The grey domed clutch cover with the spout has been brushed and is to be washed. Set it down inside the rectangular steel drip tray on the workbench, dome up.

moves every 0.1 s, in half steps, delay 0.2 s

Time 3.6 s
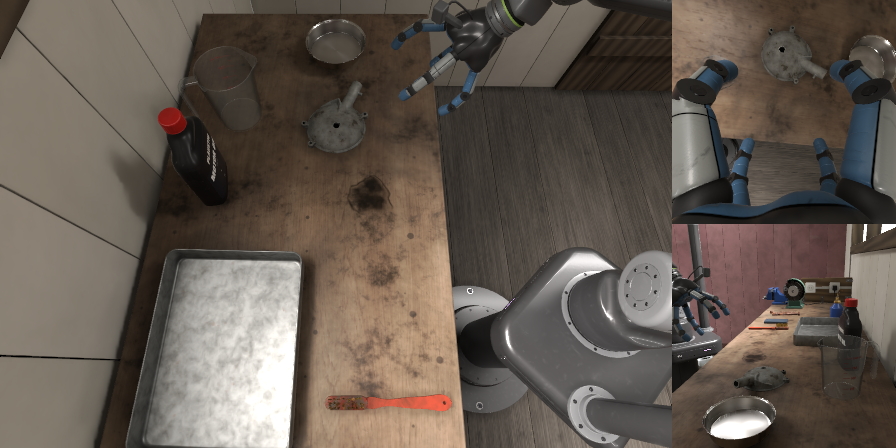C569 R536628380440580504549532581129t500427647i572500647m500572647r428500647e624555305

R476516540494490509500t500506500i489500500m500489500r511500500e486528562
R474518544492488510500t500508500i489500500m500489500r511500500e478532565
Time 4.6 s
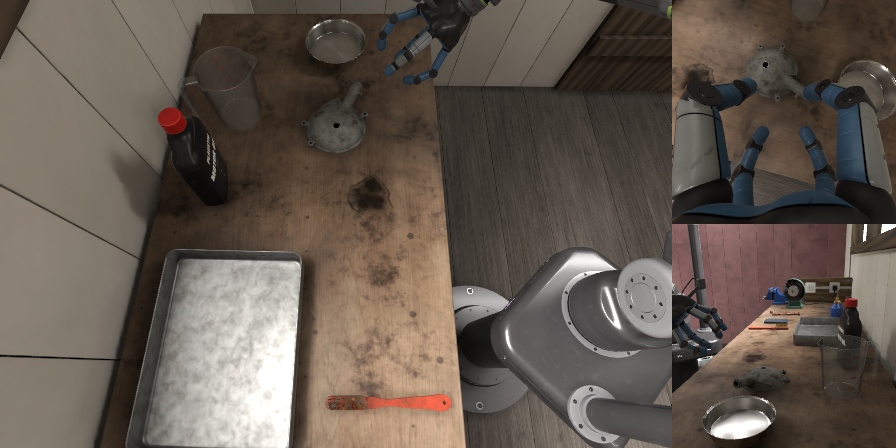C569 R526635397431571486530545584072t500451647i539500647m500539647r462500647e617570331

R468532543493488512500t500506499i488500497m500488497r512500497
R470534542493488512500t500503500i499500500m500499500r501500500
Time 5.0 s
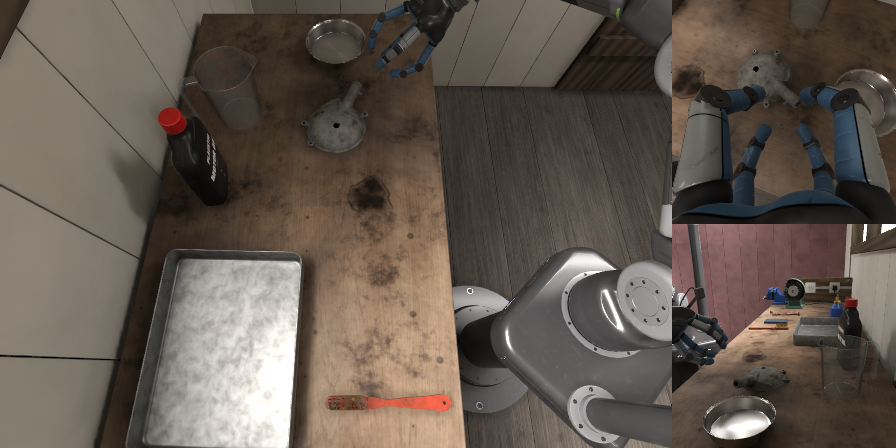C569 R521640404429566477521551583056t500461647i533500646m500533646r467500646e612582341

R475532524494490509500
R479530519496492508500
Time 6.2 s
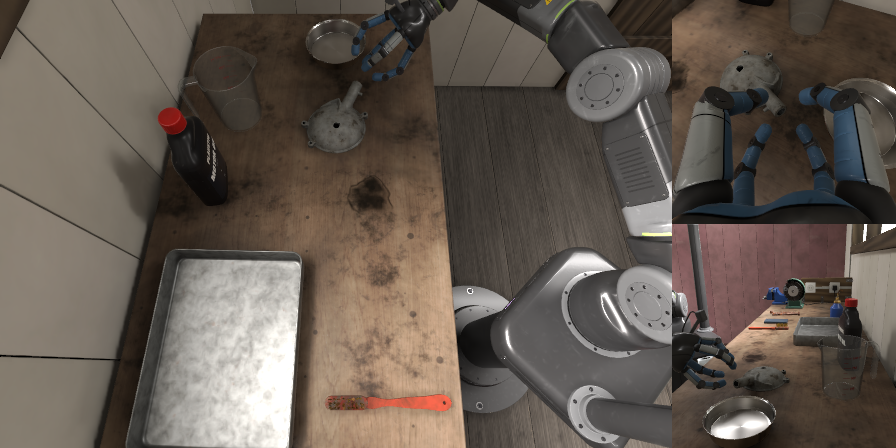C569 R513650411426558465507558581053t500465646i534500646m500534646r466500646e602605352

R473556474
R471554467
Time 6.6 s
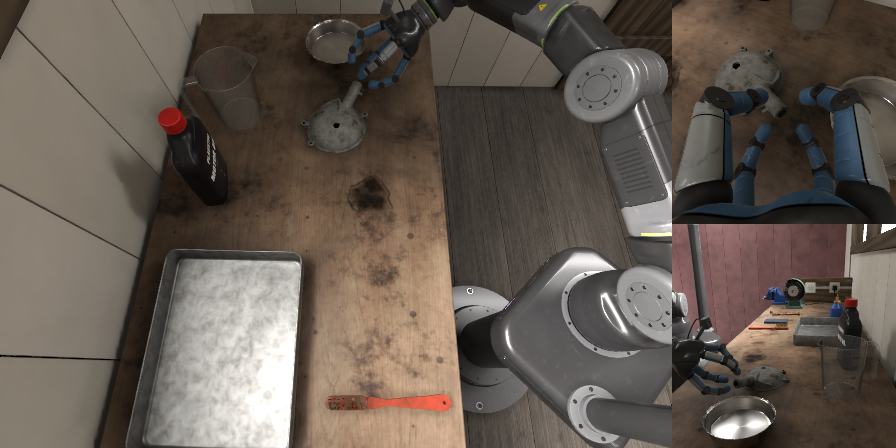C569 R511656409426557465507558581053t500465646i534500646m500534646r466500646e601605352

R481522467
R488512479
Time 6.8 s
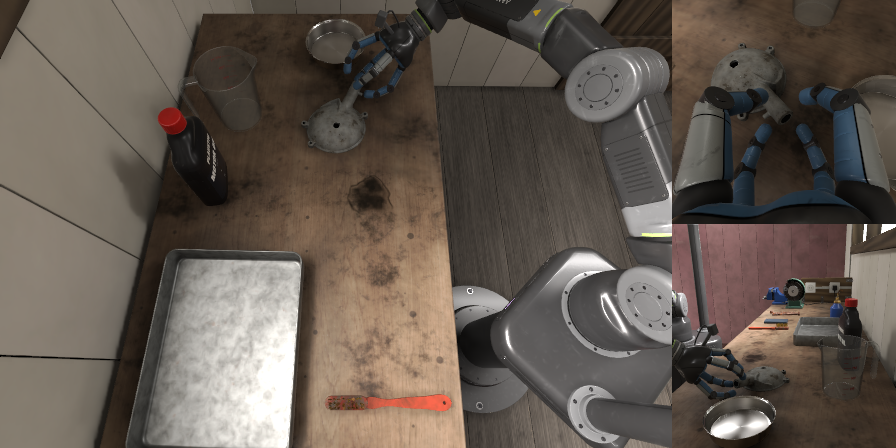C569 R508660406426557465507558581053t500465646i534500646m500534646r466500646e601604352

hold
hold
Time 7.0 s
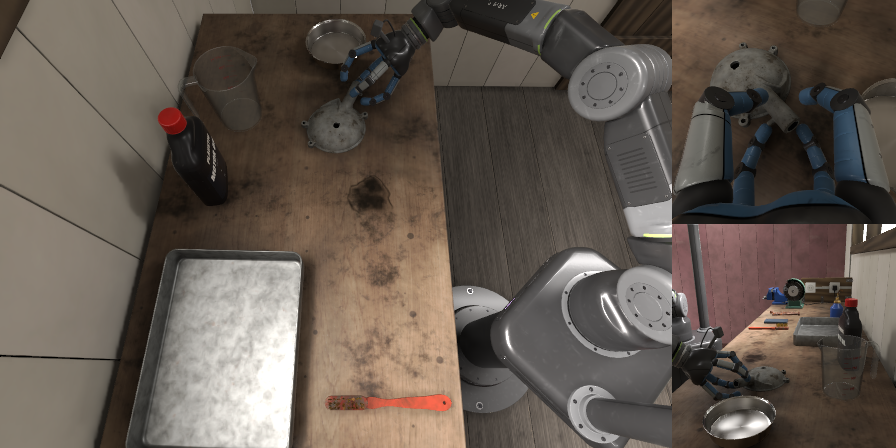C569 R507662404426557465507558581053t500465646i534500646m500534646r466500646e601602351

hold
R499502496t500502500i497500500m500497500r503500500
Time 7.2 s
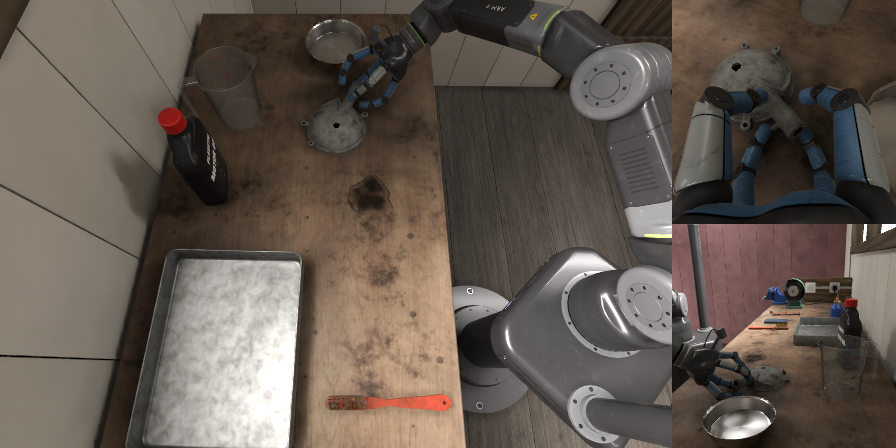C569 R506663402426558465507558581053t500465646i534500646m500534646r466500646e601601351

R499504491i496500499m500496499r504500499
Rt500510497i485500495m500485495r515500495
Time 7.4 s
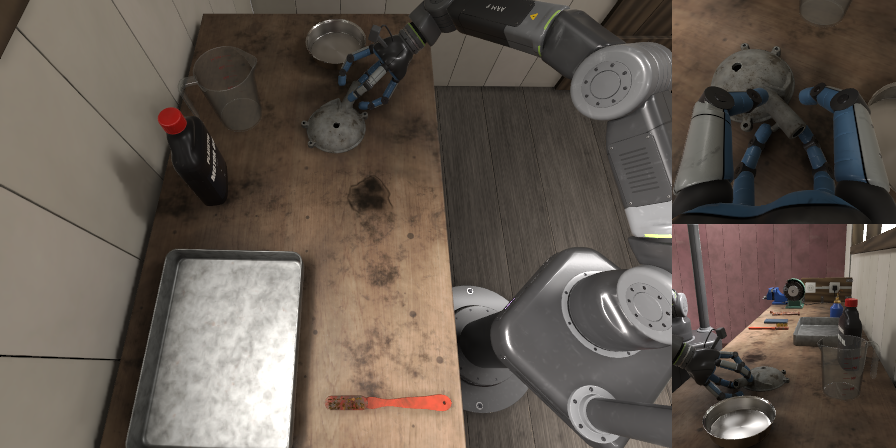C569 R506663402426558465507558581053t500465646i534500646m500534646r466500646e601601351

Rt500503500i499500500m500499500r501500500
Rt500507498i491500497m500491497r509500497
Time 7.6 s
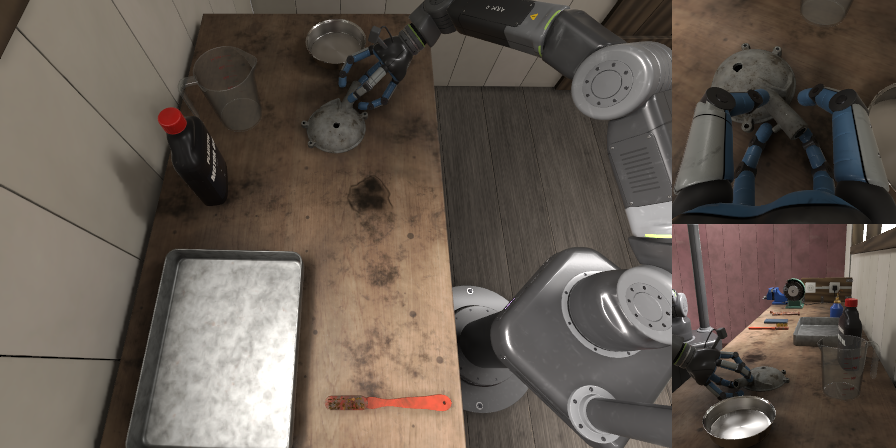C569 R506663401426558465507558581049t500467646i532500646m500532646r469500646e601601350

R500500500t500497502i506500503m500506503r494500503
hold
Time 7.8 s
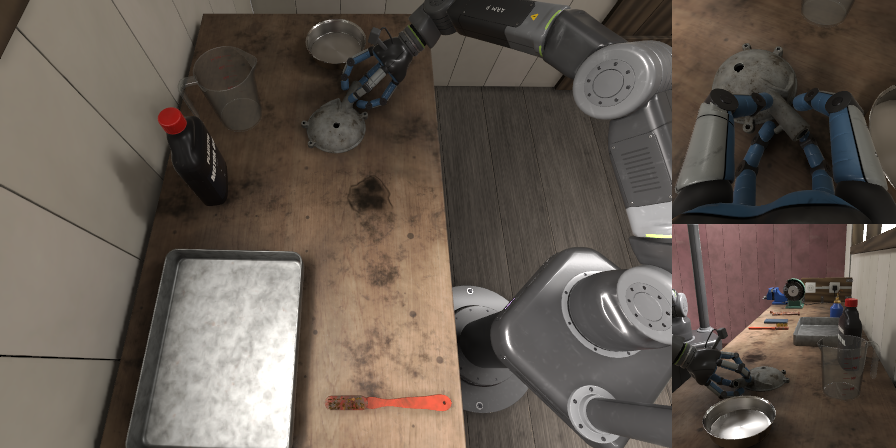C569 R506663401426558465507558581039t500471645i526500645m500526645r474500645e601600350

hold
Rt500504501i496500501m500496501r504500501
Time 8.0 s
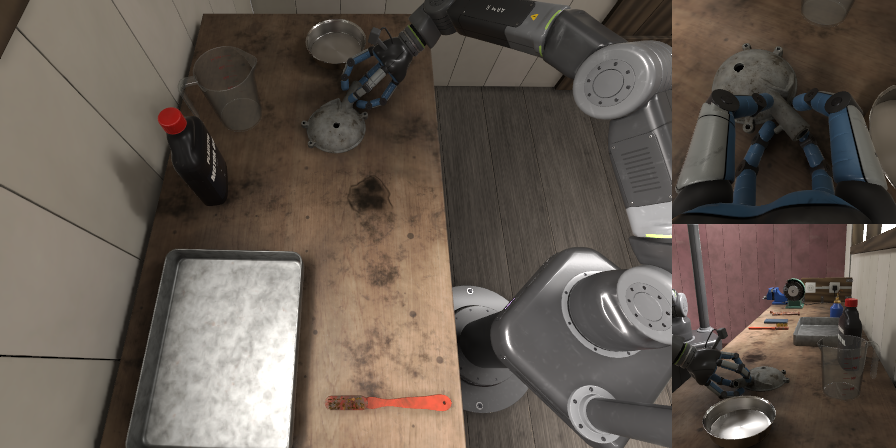C569 R506663401426558465507558581039t500471646i527500645m500527645r474500645e601600350

Rt500511500i489500500m500489500r511500500
Rt500513500i487500500m500487500r513500500
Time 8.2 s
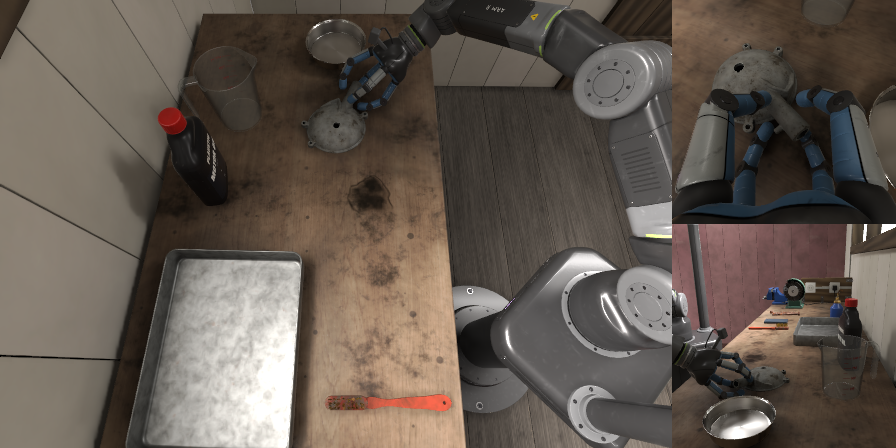C569 R506663401426558465507558581045t500469647i530500647m500531647r470500647e601600350

Rt500506499i495500499m500495499r504500499
Rt500505497i494500496m500493496r506500496
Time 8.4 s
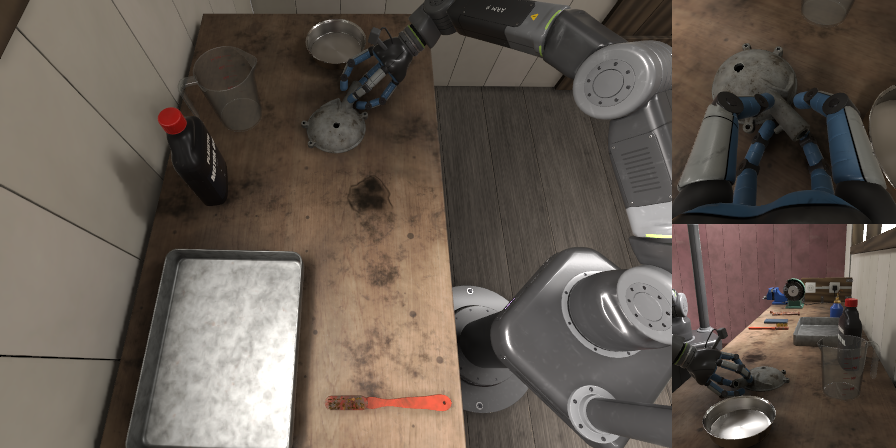C569 R506663401426558465507558581033t500476647i524500647m500524647r476500647e601600350

Rt500505496i494500495m500491494r505500496
Rt500511496i488500495m500486494r511500496
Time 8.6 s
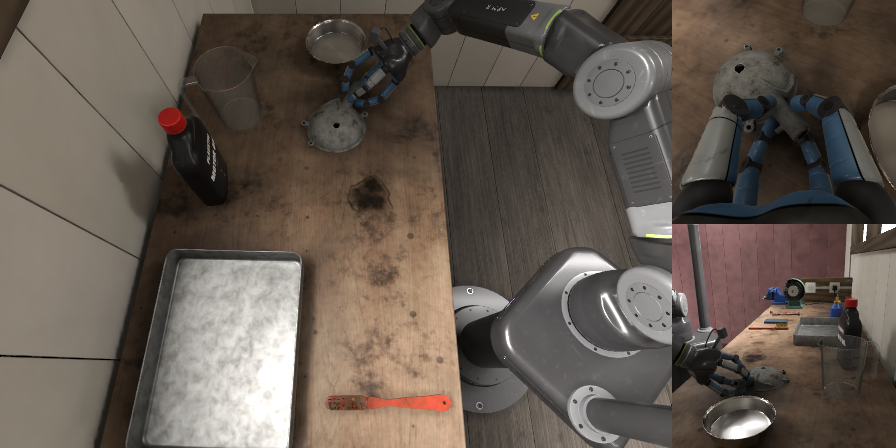C569 R506663401426557465507558581030t500477648i521500647m500523648r480500647e601600350

Rt500511496i488500496m501486495r510500497
R500492500t500512496i487500496m501485494r511500496
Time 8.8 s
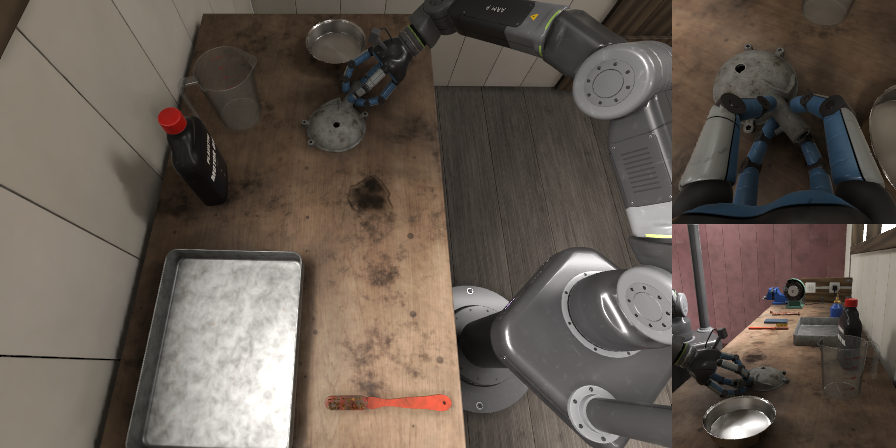C569 R506663401426557465507558581028t500477646i520500645m499522646r482500644e601600350

R499480498t500512495i486499494m501483493r512500495
R496462493t500513495i485499493m501482492r513500494
R492446488t500513494i484499492m502480490r514500493
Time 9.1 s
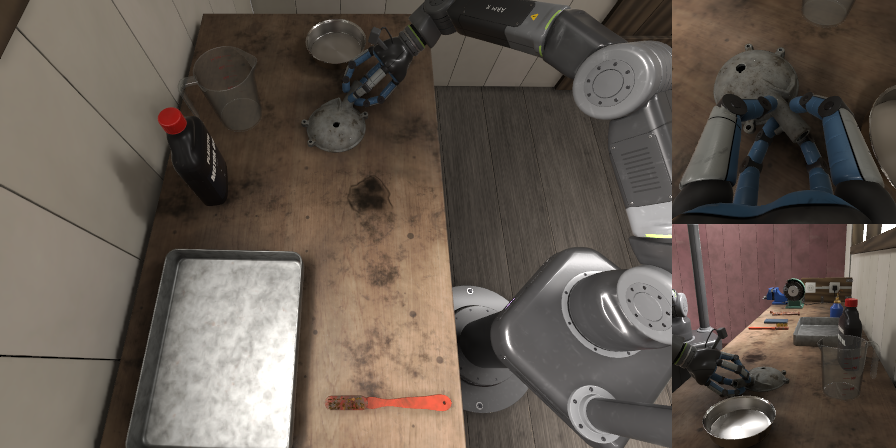C569 R506663401426557465507558581027t500478647i520501646m499522647r483500645e601600350

R487434477i482499491m502480490r516500492
R484424465t500512494i481500490m501479489r517499491
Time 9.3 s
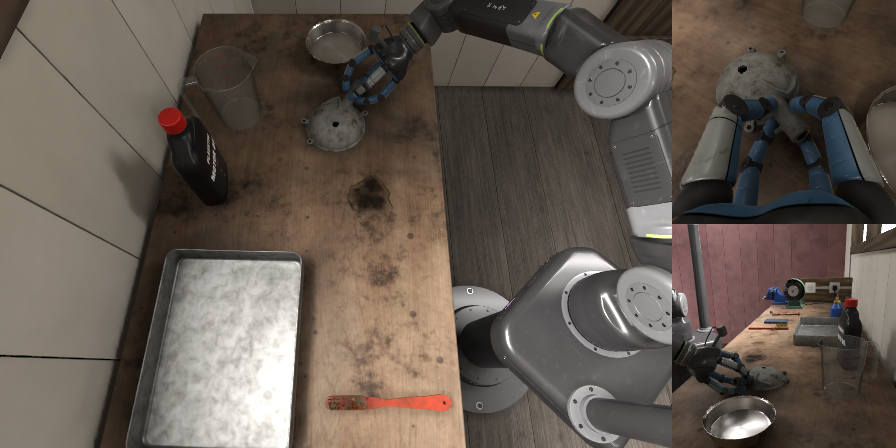C569 R506661401426557465507558581025t500480646i519500646m499521647r483500645e601599350

R475418445t500512494i480501489r519499490
R465414425t500513494i478502489m500480490r520499489e509428456
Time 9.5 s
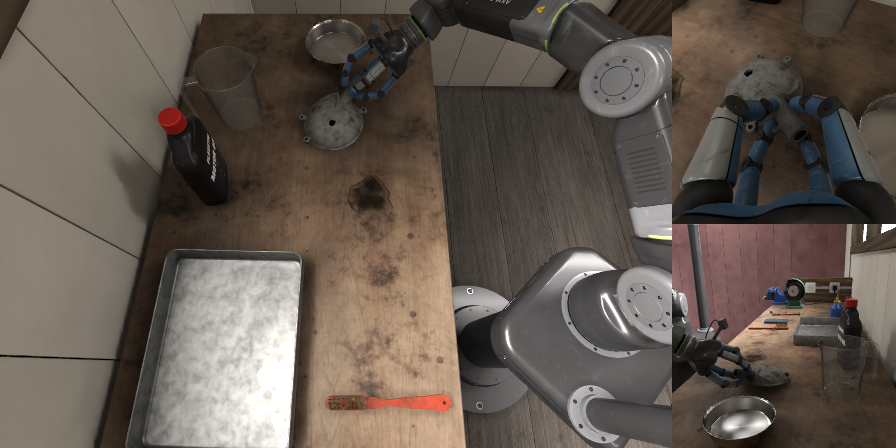C569 R505656400426558465507558581022t500482646i519499646m500519646r483501645e601596348

R456418405500498500500t500513493i477503488m500480490r521499488
R450426392500496500500t500514493i476504487m500480490r522499487
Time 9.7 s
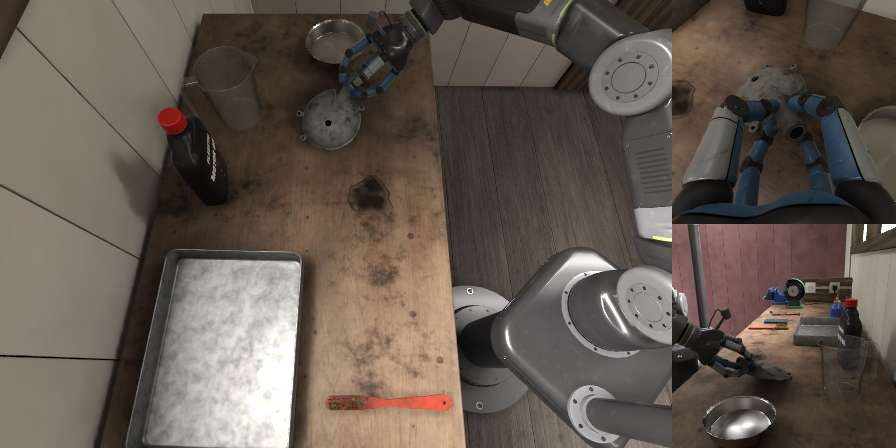C569 R503650396426558465507558581019t500482646i519498646m500518645r483501645e601591346

R447438381500494500500t500515492i475504485m499480489r523498486
R444448376498490501500i474504484m499479488r524498485
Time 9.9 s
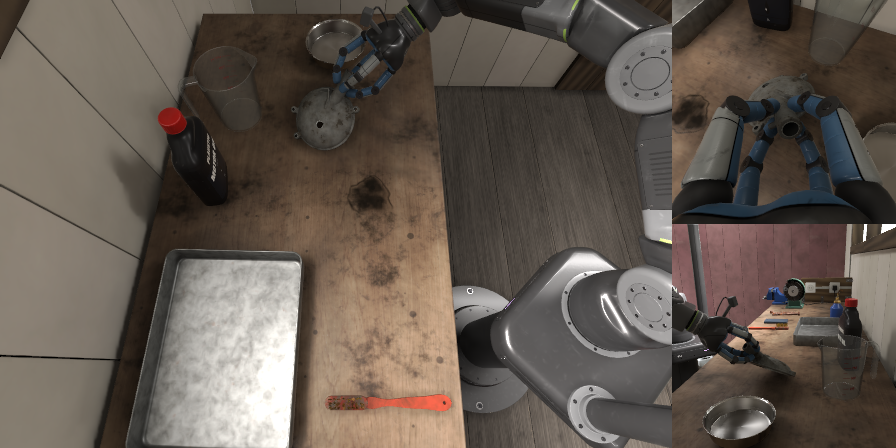C569 R500643389426558465507558581018t500482646i519498646m501517645r484501645e602585342

R444458372498488501500t500516491i473504483m499477488r525498484
R442464370498486501500
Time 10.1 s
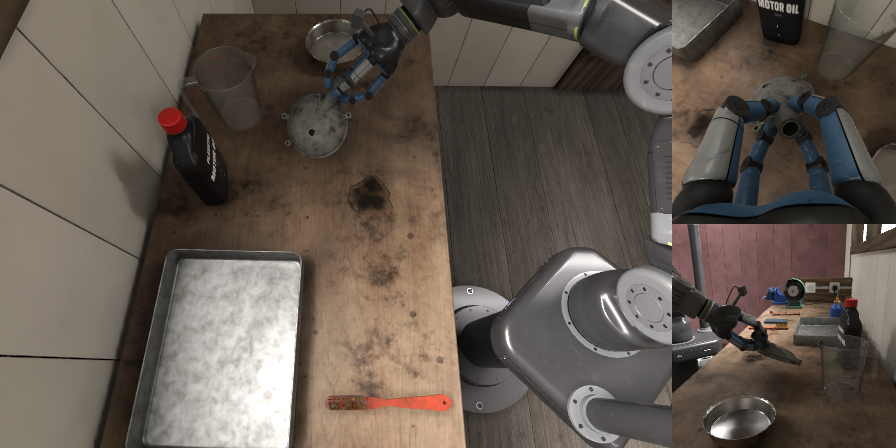C569 R496638380427558464506557582018t500483646i519498646m501517645r484501645e602580337

R441470368498486501500
R441474368498486501500
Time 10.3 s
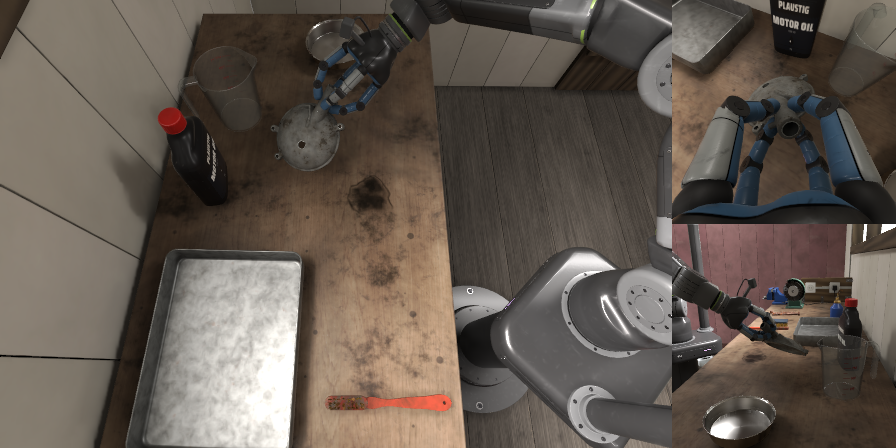C569 R491634370428558462503558582018t500483646i519498646m501517645r484501645e601576332

R442480370498484501500
R441482368501482502500e478488471
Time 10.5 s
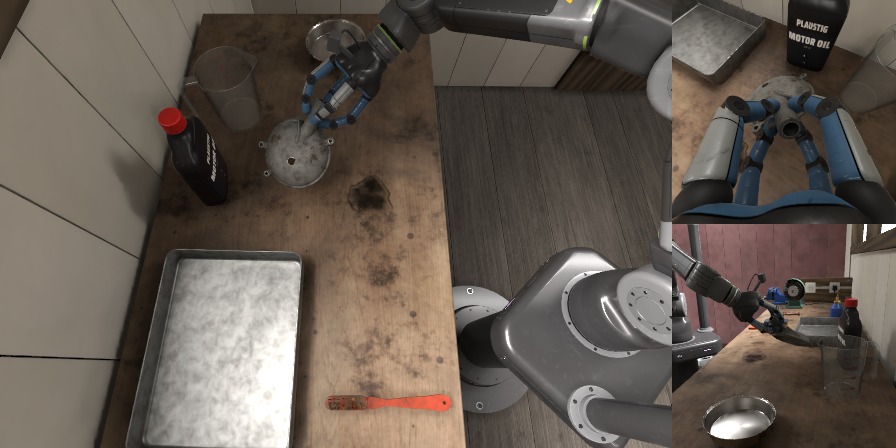C569 R487632359429558459500558582018t500483646i519499646m500517645r484501645e600573328

R441486368500482500500
R441488368500482500500i473505483m499478488r526497484
